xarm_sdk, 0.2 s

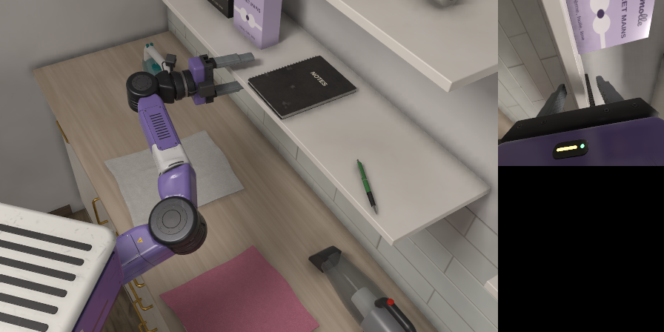R 959 -323 502, 58 -81 0, 0 0 100, 66. Camera -84 -554 1292, 67 14 -73, 24 -97 4
arm.set_servo_cartesian([958.7, -323.5, 502.3, 90.0, -0.1, 35.4])
arm.set_gripper_position(512)

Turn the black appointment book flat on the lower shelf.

arm.set_servo_cartesian([941.5, -333.8, 501.8, 90.1, -0.1, 34.9])
